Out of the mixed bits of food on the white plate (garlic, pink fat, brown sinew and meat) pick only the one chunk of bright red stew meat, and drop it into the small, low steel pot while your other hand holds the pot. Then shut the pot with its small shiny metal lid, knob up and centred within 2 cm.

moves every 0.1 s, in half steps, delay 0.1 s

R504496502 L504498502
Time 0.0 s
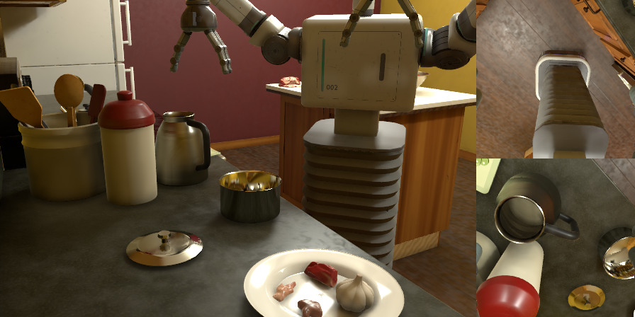C516 R477526545500600500594500466127t500425646i512574647m488574647e471462640 L576508497500600500406500534126t500575645i512426647m488426647e664467526

Lt500502499i500498499m500498499
Lt500510494i500490495m500490495
R502498502 Lt500519488i500480489m500480489
Lt500523483i500475484m500475484
Lt500519485i500480486m500480486
Lt500511490
hold
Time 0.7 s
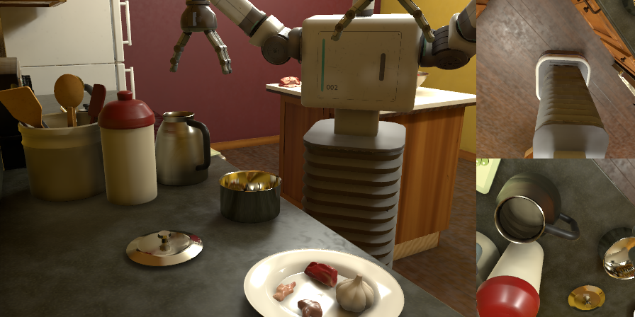C516 R476526545500600500594500466127t500425646i512574647m488574647e471462640 L576509497500600500406500534126t500595633i512406635m488406635e664467526

hold
R502496502498500500500 L502498502t500499500
R500498504492498498500t500506500i500494500m500494500 L494502504494504504500t500495504i500505503m500505503
R498500504486496497500t500512500i500489500m500489500 L486506507490506509500
R494502506478494493500i500489500m500489500 L477512509485510513500t500495504i500505503m500505503
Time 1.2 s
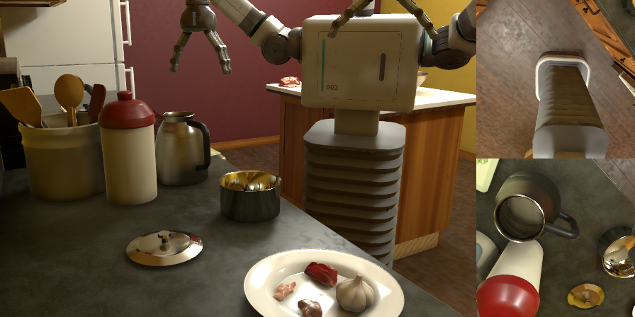C516 R476526545501600498594499466127t500426646i512572647m488572647e470463641 L575509497499600499406499535126t500601627i512399630m488399630e665467526

R490504509469492492500t500510499i500490499m500490499 L467518510479514517500t500496504i500505503m500505503
R489506509465490492500t500507500i500489500m500489500 L463522510475516520500t500496504i500505503m500505503
R488506507465490492500t500506500i500489500m500489500 L461522512475516520500t500497503i500504502m500504502
R490508505465492492500t500505500i500488500m500488500 L461524510475516522500t500496503i500504503m500504503
R492508502465492492500t500506500i500489500m500489500 L464522508477516521500t500499501i500501500m500501500
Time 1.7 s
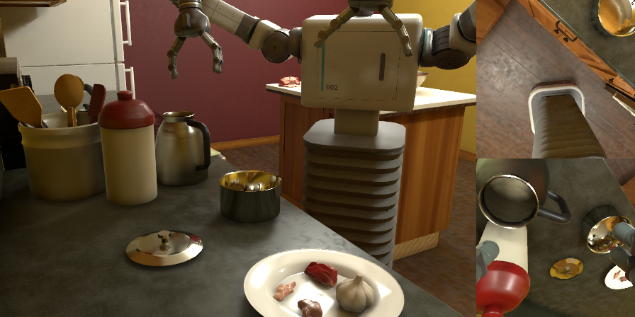C516 R474528546508596473596485475099t500441646i512556647m488556647e461481657 L566514499484597482411494546126t500595632i512407634m488407634e668468526

R496506498474492494500t500507500i500489500m500489500 L474514506481512515500
R500504500482494495500t500508500i500488500m500488500e478610499 L482510505487508511500e502498502
R500500500488496497500t500509500i500488500m500488500 L488508505490506509500
R504502498488496497500t500509500i500488500m500488500 L488508505490506509500
R502504498486496497500t500509500i500495500m500495500 L486508505489506509500
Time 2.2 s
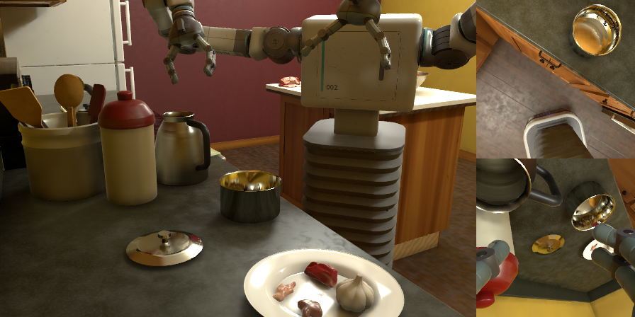C516 R472530545517585450596473488070t500452646i512538647m488538647e454515661 L557519501467589468419491558126t500593634i512408635m488408635e670469526

R503510488484496497500t500509500i500495500m500495500 L478514507485510513500
R512508471482494497500t500511500 L469518510479514517500
R524504461488494499500t500502499i500497499m500497499e497506482 L470518508481514517500
R530500458494496502500t500510498i500490498m500490498e494494462 L478512507485510513500
R531498456498496502500t500504500i500499500m500499500e495514444 L482512505487508511500
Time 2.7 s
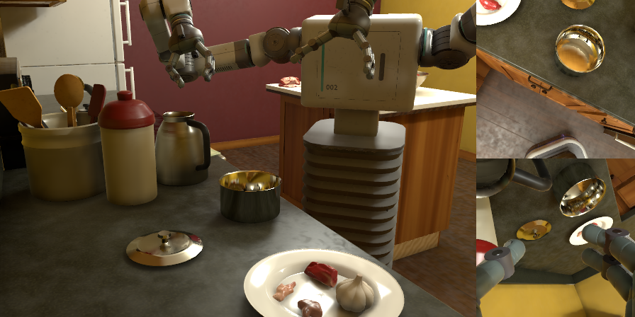C516 R474532538522577440595469496049t500465646i512530647m488530647e454534655 L549523502453579460426491567126t500593634i512408635m488408635e671470525

R535498454500496502500t500507499i500496499m500496499e501540420 L482512505487508511500
R546498439500494504500t500501501i500504501m500504501e504538400 L474518506483510513500
R561492422500494504500e509524385 L466518508479514517500
R569490416500492504500 L462524508475516522500
R569484418500492506500 L462524508475516522500
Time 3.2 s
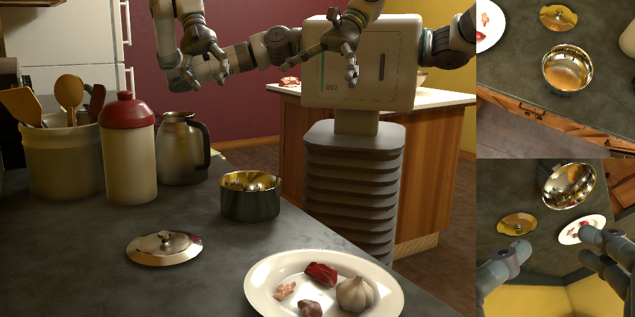C516 R483533525523577441596472501040t500470645i512527646m488527646e454540632 L542528503442567454433493574126t500593634i512408635m488408635e668470525

R565486422500492506500 L467522510477516517500
R565486422500492504500 L469518512479514517500e475516487
R563486422500494504500 L476512507485510513500
R565486420500494504500 L486508505490506509500
R565486422500492504500 L496500502494502504500
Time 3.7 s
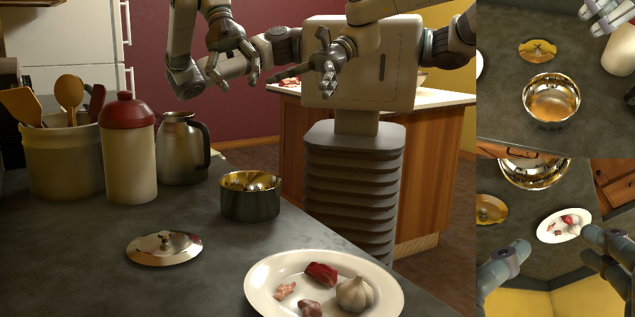C516 R500530501524579444597476508043t500470646i512529647m488529647e462540602 L532534505425546452445499584126t500593634i512408635m488408635e663473522

R564486424500492506500 L502498502
R564486424498494506500
R563486422498494504500
R565486420500492504500
R563486422500492504500
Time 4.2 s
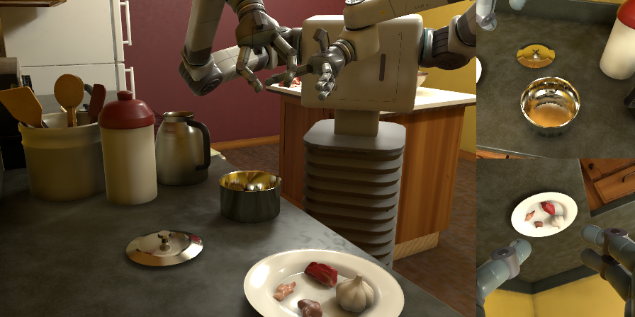C516 R519527477525581447597480515043t500470646i512529647m488529647e476532580 L530534505424543452447500585126t500593634i512408635m488408635e662475521

R558488430500494504500 L502498502
R550490439498496504500
R536490458498496502500
R522492473
R511494487
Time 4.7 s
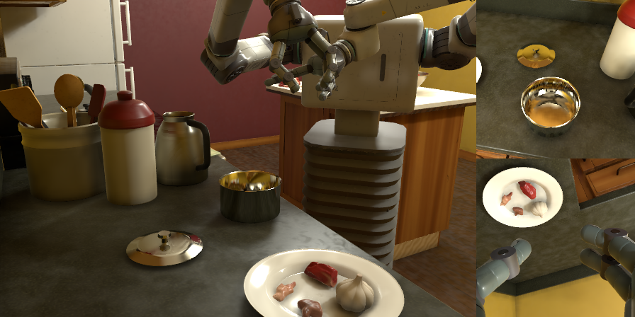C516 R534525458525583450596483521043t500470646i512529647m488529647e493522566 L530534505424543452447500585126t500593634i512408635m488408635e662475521

hold
hold
hold
R500498502500500502500
L502496502
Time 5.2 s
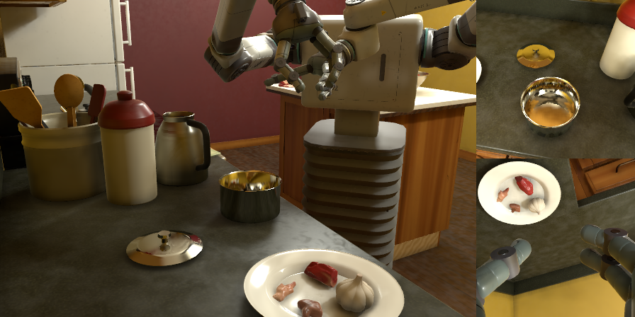C516 R535524456525582449596483521043t500470646i512529647m488529647e495521564 L530534505424543452447500585126t500593634i512408635m488408635e662475521

L502494504
R502496504
hold
hold
hold
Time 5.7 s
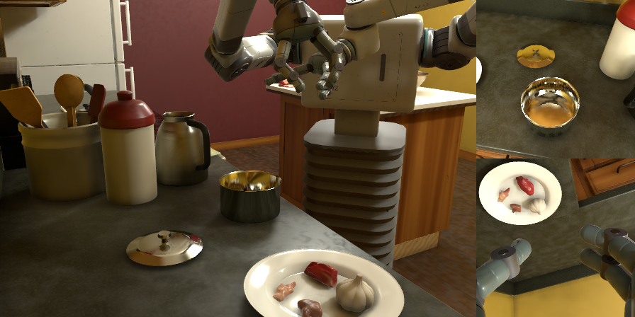C516 R535524456524583449597484521043t500470646i512529647m488529647e495521564 L530534505424543452447500585126t500593634i512408635m488408635e662474521

Re496486502
Re486468507
Re483458511
Re485458511
Re487456511
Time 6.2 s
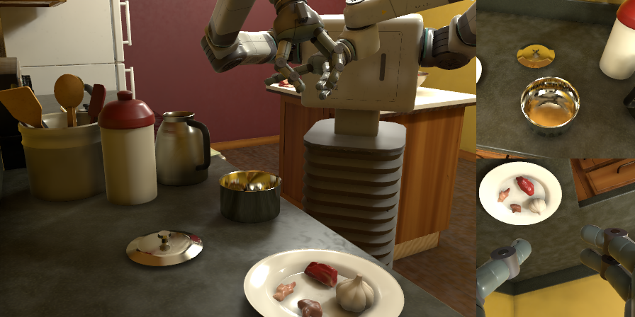C516 R535524456524583449597484521043t500470646i512529647m488529647e492516566 L530534505424543452447500585126t500593634i512408635m488408635e662474521

Re489456513
Re494456508
Re497458510
Re499458510
Re502460508
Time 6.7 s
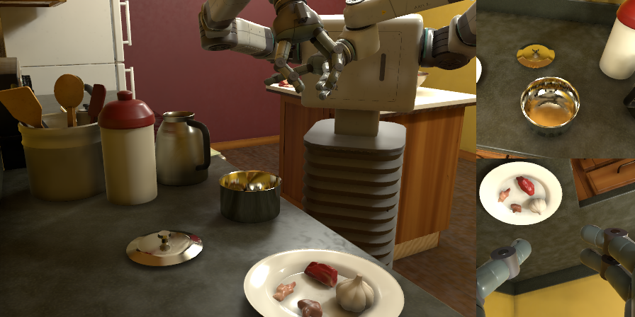C516 R535524456524583449597484521043t500470646i512529647m488529647e488503570 L530534505424543452447500585126t500593634i512408635m488408635e662474521

Re505458510
Re509458510 Le498502498
Re511456509
Re512462507
Re514464507
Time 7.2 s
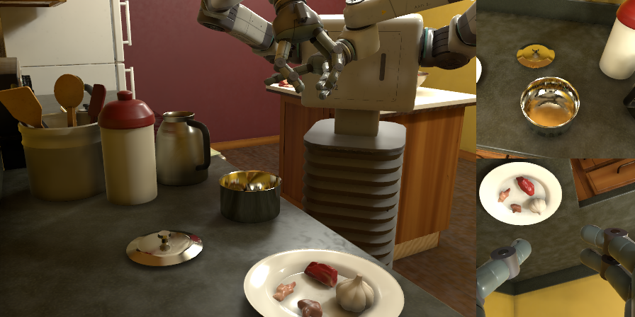C516 R535524456524583449597484521043t500470646i512529647m488529647e489490574 L530534505424543452447500585126t500593634i512408635m488408635e662474521

R502498502500498500500e520462505
Re520466505
Re520468505
Re524466505
Re528464504
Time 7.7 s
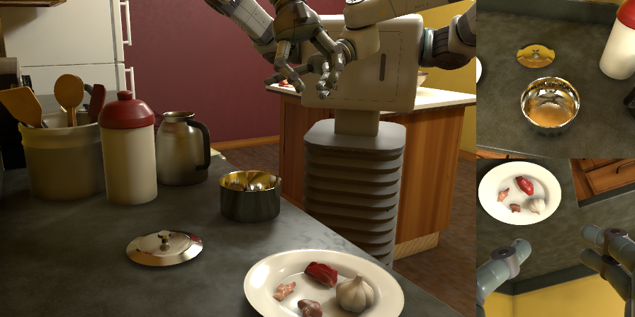C516 R535524456525583450596484521043t500470646i512529647m488529647e493479576 L530534505424543452447500585126t500593634i512408635m488408635e662474521

Re528468504
hold
hold
hold
hold
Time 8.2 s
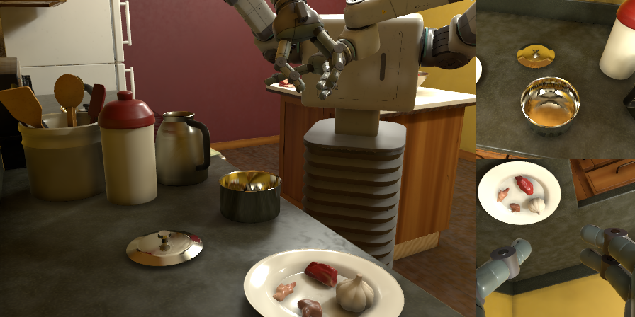C516 R535524456525583449596484521043t500470646i512529647m488529647e497472578 L530534505424543452447500585126t500593634i512408635m488408635e662474521

hold
R500498504 L502498504
R500506502e500514494 L502506502e507534484
R502520502e493532488 L500518500e512572469
R502534500e487548487 L500534498e512594463
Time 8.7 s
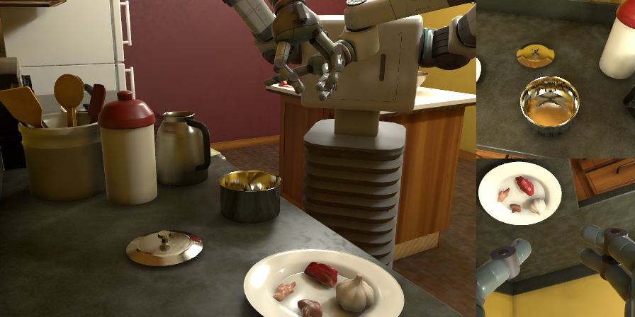C516 R535525456525583449596484521043t500470646i512529647m488529647e497472578 L530535505423542452447500585126t500593634i512408635m488408635e662477520

R500544498502500500500e483558485 L500542498e510604461
R498550500e479560485 L500550500e508610463
R498548502e479556487 L500546502500502502500e506598468
R502536504e485548489 L500538504e503578476
R502530504e487544489 L502532504500500500500e499568480
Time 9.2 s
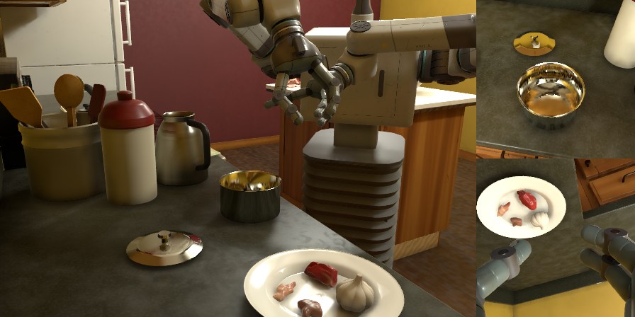C516 R535540455525583450596484521043t500470646i512529647m488529647e492486575 L530549504423543452447499585126t500593634i512408635m488408635e664504510

R502530504500500500500e489544489 L502530506e497564480
R500534502e487548487 L500532502e497568480
R500536502e487548487 L500536500e497570480
R500530500e489544489 L500532500e497564480
R502536504e485552487 L502536504e495574478
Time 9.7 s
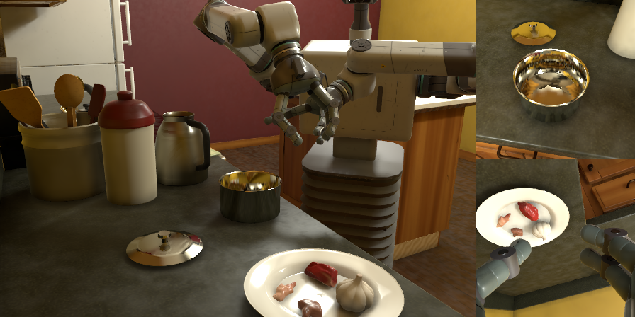C516 R535550455525583450596484521043t500470646i512529647m488529647e488497574 L530559504423543452447500585126t500593634i512408635m488408635e664522505

R500536504e483554487 L500536504e495576476
R500538504e481558485 L500540502e493582476
R502534504e483556485 L500534502e493578478
R502532504e483554485 L502532504e493576478
R502526504e483554485 L502530506e491578479
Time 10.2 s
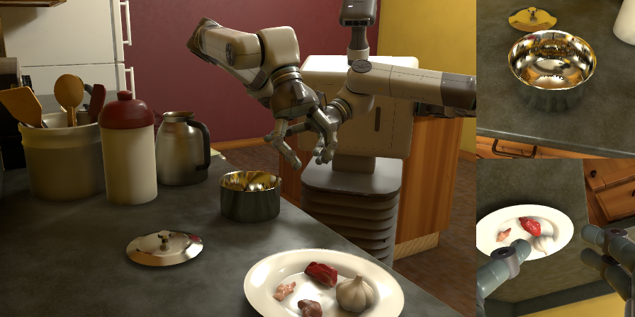C516 R535561455525583450596484521043t500470646i512529647m488529647e482511572 L530570504423543453447499585126t500593634i512408635m488408635e663542499

R502520506e483556485 L502524506e489576479
R502508506498500500500e485548487 L500510504498500502500e489564481
R502496506e491530490 L500498506e491542490
R502492506e498514492 L502492506e498518498
hold
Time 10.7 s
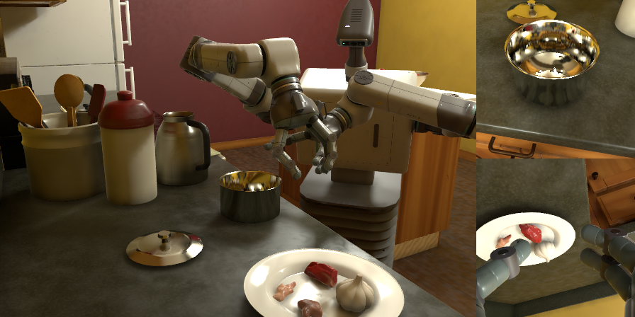C516 R535565456525583449596484521043t500470646i512529647m488529647e477522570 L530575505423543452447500585126t500593634i512408635m488408635e660560494

hold
L500504498
R498504496t500499500i500501500m500501500 L498504496
R495508484 L494512494498500500500
R492512468498500500500 L485524491498500502500
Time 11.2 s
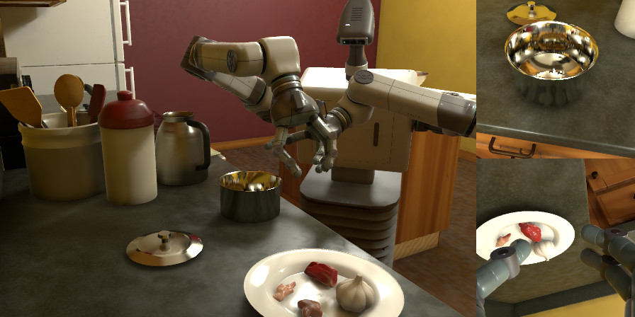C516 R535564455525582449596484521043t500469646i512529647m488529647e477522570 L530574505423542452447500585126t500593634i512408635m488408635e660560494

R487522447496500500500 L475542481496500506500
R482532429494500498500 L470554474496500506500
R481538421494500498500 L470552474496500506500
R483540421494500498500 L475544479496500506500
R493548424 L481532489496500506500
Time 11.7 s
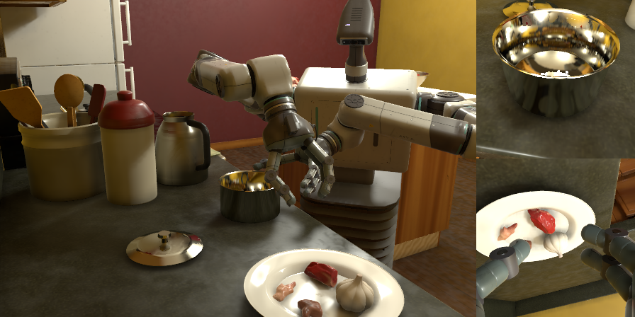C516 R530573437526580447596484522044t500469646i512530647m488530647e483531560 L523587498421537451447500585126t500593634i512408635m488408635e657568494

R502554434496500500500 L490520493
R513556447 L496508496
R516550461
R513536475
R509522485
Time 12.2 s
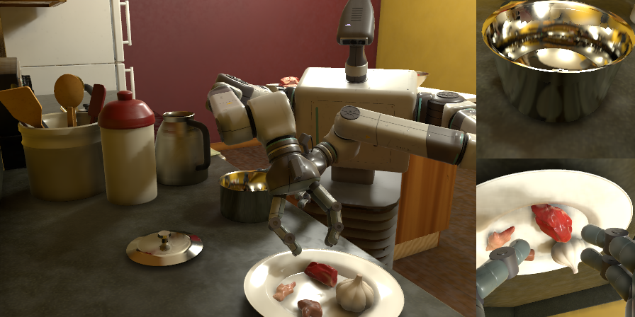C516 R531586422527580446596484523044t500469646i512530647m488530647e496545547 L520591497420535450447500585126t500593634i512408635m488408635e655572494

hold
R502500504
hold
R500498504
hold
R502502502 L498498500t500495504i500503503m500503503
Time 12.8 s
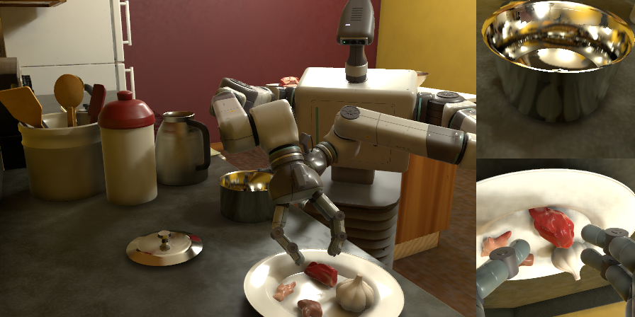C516 R532589420526579445596484523044t500469646i512530647m488530647e499547545 L520591497420535450447500585126t500593634i512408635m488408635e656572494

R506516492 L490498497t500494505i500505504m500505504
R507530484 L479498491t500494505
R505528488 L471500484t500493505i500506504m500506504
R500516494 L467498482t500492505i500505504m500505504
R496510502 L471498488t500492504i500505503m500505503
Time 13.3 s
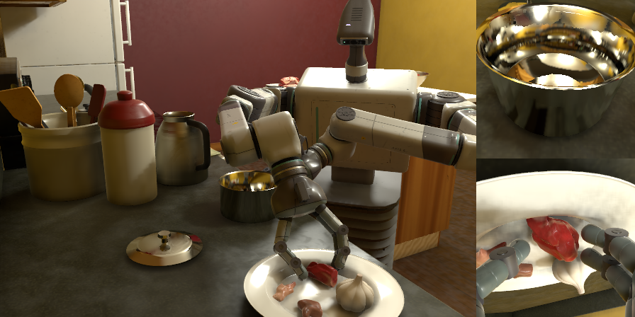C516 R533595416526579445596484523044t500469645i512530647m488530647e504552543 L516591494421535450447500585126t500587639i512413638m488413638e652572494

R494510504 L481498491t500494503i500505503m500505503
R494510504 L492500494t500496502i500506503m500506503
Rt500496501 Li500504503m500504503
Rt500495501 Lt500498501i500504502m500504502
Lt500498501i500503502m500503502
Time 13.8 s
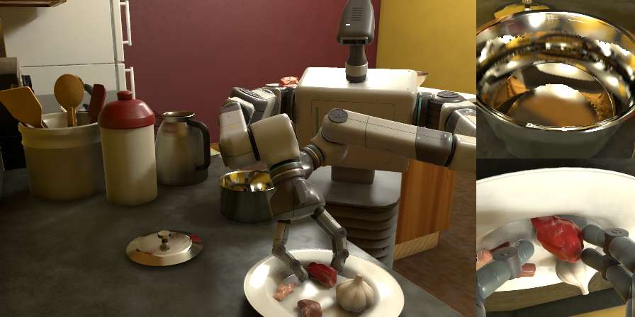C516 R532595416526579444596484523041t500472645i512530647m488530647e505553542 L512591492421535450447500585126t500578644i512420643m488420643e649572494

Rt500494502 Li500505503m500505503
Rt500493502 Lt500498501
Rt500492502 Lt500497501i500504502m500504502
Rt500491502 Li500506501m500506501
Lt500497500
Rt500490502 Li500501500m500505500
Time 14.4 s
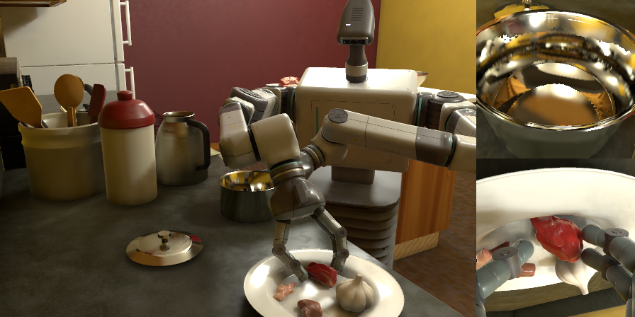C516 R533595416526579444596484523041t500472645i512530647m488530647e505553542 L512591492420535450447500585126t500574646i512427647m488428647e649572494

Rt500500501i500496500m500496500 Lt500499500i500501500m500499500
Rt500503501i500495500m500495500 Lt500493503i500505502m500504502
Rt500504501i500495500m500495500 Lt500488504i500511503m500508503
Rt500504501i500495500m500495500 Lt500485505i500513504m500512504
Rt500504500i500495500m500495500 Lm500511503
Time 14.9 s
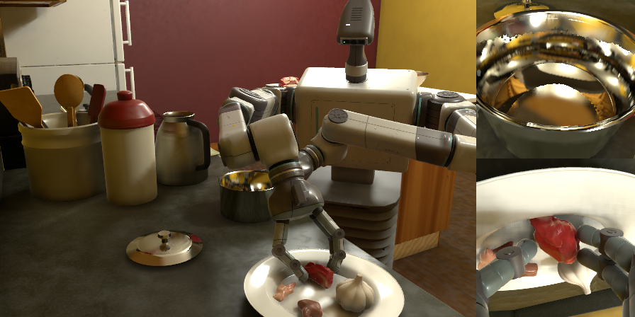C516 R532595416526579444596485523033t500476645i512525647m488526647e505553542 L512591492420535450447500585126t500572646i512428647m488430647e648572494

Rt500505500i500495500m500495500 Lt500486504
Rt500505500i500495500m500495500
R504508508t500500501i500499500m500499500 L500496502
Rt500504499i500496499m500496499 Li500512503
Rt500510496i500492497m500492497
R504502508t500513495i500490497m500490497
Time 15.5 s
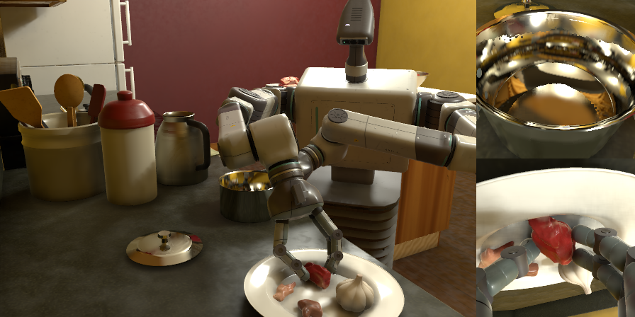C516 R532595416526579444596485523026t500479646i512521647m488522647e504553542 L512591492421535450447500585125t500572646i512429647m488430647e648572494

R505484510
R499462520502498502500t500512496i500490497m500490497
R485440549508494508500t500509497i500493498m500492498
R472434576517488513500t500507498i500495499m500493498
R469440588521486515500t500508497i500495498m500492497
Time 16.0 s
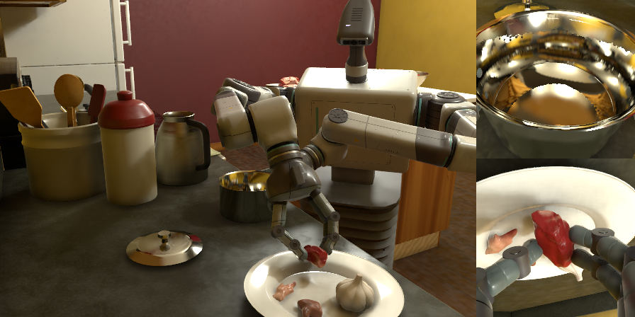C516 R530587422525582449596487525022t500481645i512519646m488521646e500547545 L512591491420535450447500585125t500572646i512429647m488430647e648572494

R469444592523486515500t500510497i500493498m500491497
R469446592523484515500t500511496i500492497m500490497 L502498500
R467448592523484517500e480454533
R468460596523484517500t500512496m500489497
R468470602523484517500
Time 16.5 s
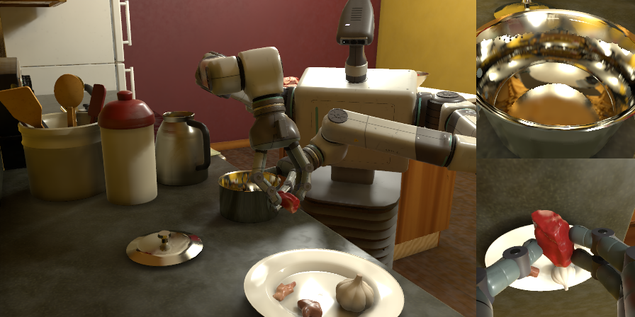C516 R521573447517594469593495537022t500481645i512519646m488520646e489531555 L511591491420535450447500585125t500572646i512429647m488430647e649572494

R466484602523484515500
R464492600523484515500
R464496602523484517500
R466502602523486517500
R470520594521486515500
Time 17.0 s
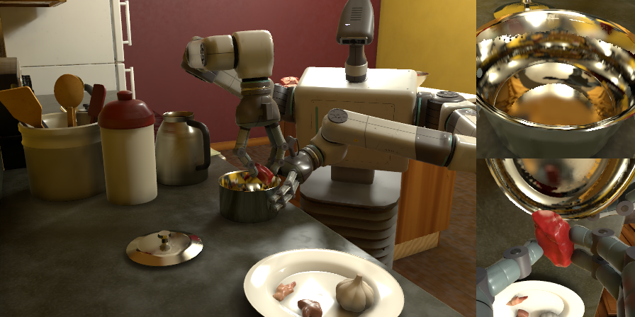C516 R512570472508599488588499548022t500481645i512519646m488520647e478523568 L511591491420535450447500585125t500572646i512429647m488430647e649572494

R475542578517488511500e474502528
R485562547510494505500e481514513 Le500496498
R495570520e486524497
R500558506t500509497i500494498m500491497
R502534504t500507498i500495499m500492498
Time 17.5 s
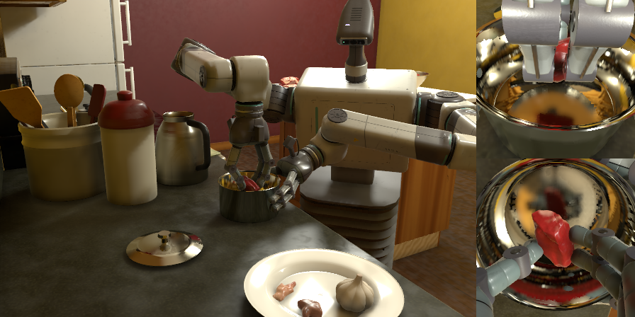C516 R506585489500600500584500555022t500481645i512519646m488520647e471524576 L511591491420535450447500585125t500572646i512429647m488430647e649571494

R502514504
hold
Rm500492497
Li500513503m500509502
hold
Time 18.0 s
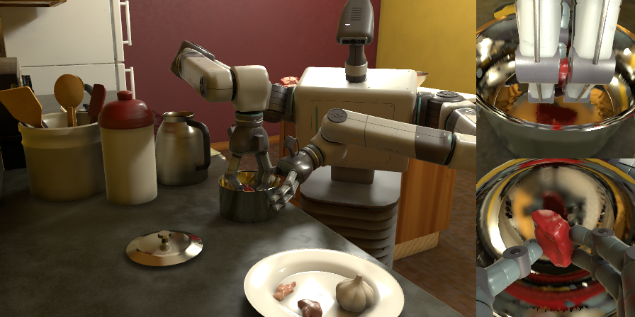C516 R506589489500600500584500555023t500480645i512519646m488520647e470525576 L511591492421535450447500585125t500572646i512429647m488430647e649571494

hold
R504494502
hold
R504494502
hold
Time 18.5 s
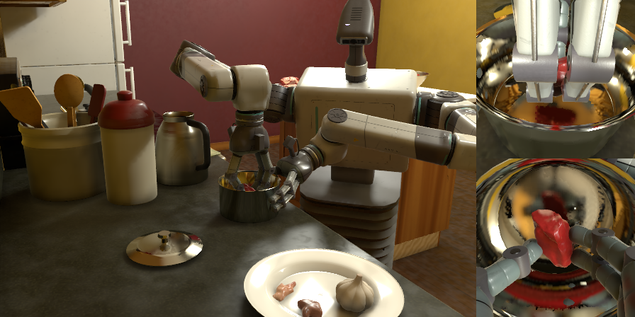C516 R507588489500600500584500555023t500480645i512519646m488520646e470525576 L511591492420535450447500585125t500572646i512429647m488430647e649571494

hold
Rm500493498
Rt500504499i500498499m500496499
R502496504t500499500i500501500m500501500
hold
R502494502500502500500t500498500i500502500m500502500
R502486502498506500500t500498500i500502500m500502500
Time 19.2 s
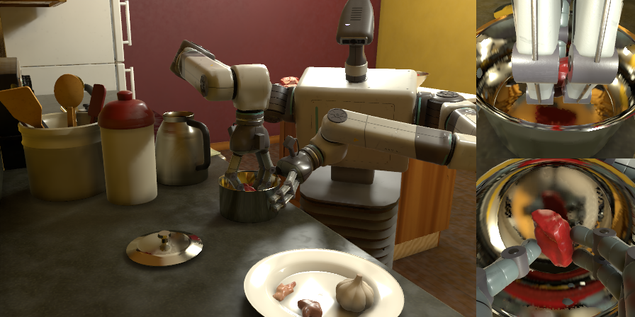C516 R507588489500600500584500555026t500479645i512520646m488522647e470525576 L511591492420535450447500585125t500572646i512429647m488430647e649571494

R502476502496514500500t500497500i500503500m500503500
R502462502494522500500t500493500i500507500m500506500
R500450502492530500500
R496448496490534501500t500495500i500505500
R487452487490534501500
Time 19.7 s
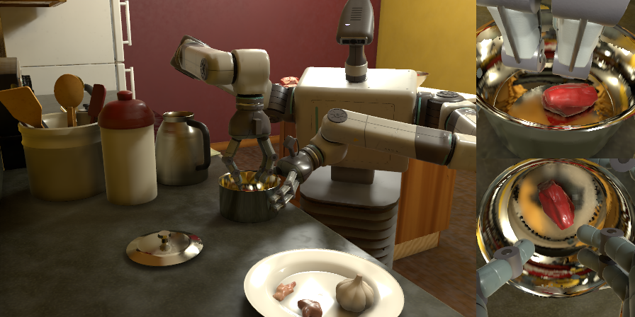C516 R506579489500600495593502537038t500472646i512527646m488528647e470522579 L511591492420535450447500585125t500572646i512429647m488430647e649571494

R478464475490534501500
R472478470492534500500
R468488466492534500500
R468494464490534501500
R466498462488534501500e513500485
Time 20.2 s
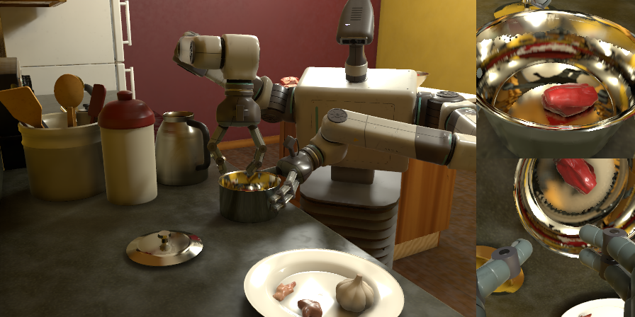C516 R500573481497599488600504508041t500471646i512528647m488528647e472520578 L511591492421535450447500585125t500572646i512429647m488430647e649571494

R466498464488534501500
R466496464490536501500
R468496464490534501500
R468498464488534501500
R468498464490534501500 Li500514504
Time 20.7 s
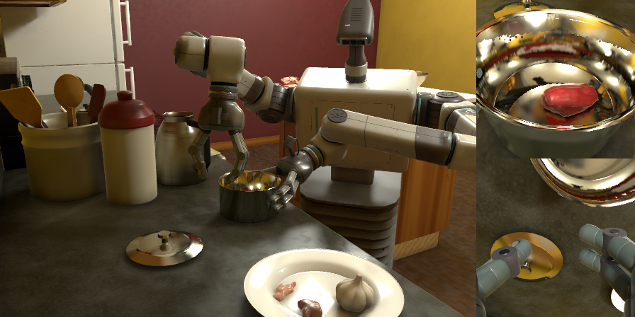C516 R489573469491597480596503472041t500471646i512528647m488529647e475520575 L511591492420535450447500585125t500572646i512429647m488430647e649571494

R468498462490534501500e516522465
R468496464490534503500e514526467
R466498464488534503500e518522465
R468498464488534501500e524518465
R468502464490534501500
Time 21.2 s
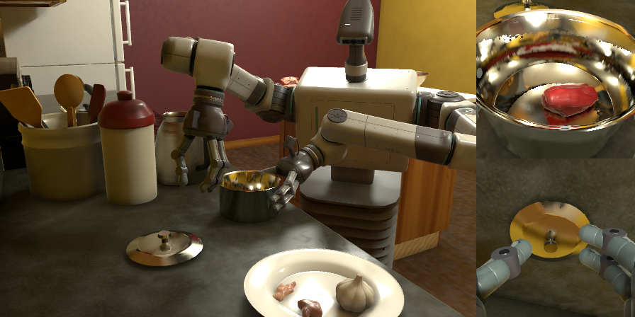C516 R479573458483595475581499442041t500471646i512528647m488529647e478523568 L511591492420535450447500585125t500572646i512429647m488430647e649571494

R470510464490532501500
R468534462492524500500
R466554462496514500500
R472566470
R481566479498502502500
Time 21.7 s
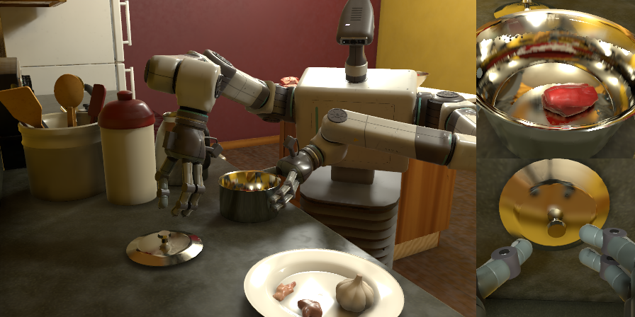C516 R469582448477594474566495425041t500471646i512528647m488529647e484531559 L511591492420535450447500585125t500572646i512429647m488430647e649571494

R487550489
R494532494
R498512498
R502502502
hold
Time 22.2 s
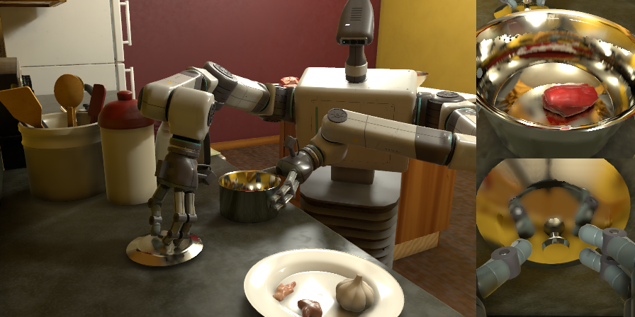C516 R466593444476594474566495425041t500471646i512528646m488529647e485539555 L511591492420535450447500585125t500572646i512429647m488430647e649571494

hold
Rt500503500i500498500m500497500 Lt500490503i500511503m500507502
Rt500505500i500496500m500495500 Lt500497501i500504501m500502501
Rt500505500m500495500 Lt500501500i500499500m500499500
Rt500505500i500496500m500495500 Lt500501500m500499500
Rt500505500i500496500m500495500 Lt500502500i500498500m500498500
Rt500505500i500495500m500495500 Li500498500m500497500
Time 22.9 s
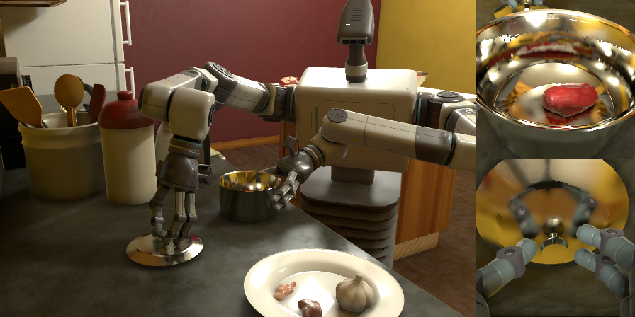C516 R466593444477594474566495425032t500476646i512526646m488524647e485539555 L511591491421535450447500585126t500574646i512428646m488429647e649571494

Rt500505500m500495500 Lt500505497i500494497m500494497
Rt500501500i500495500m500495500 Lt500511494i500489494m500489494
Ri500495500m500495500 Lt500517489i500485490m500484490
Rm500494500 Lt500513491i500487491m500486491
Ri500495500m500494500 Li500492494
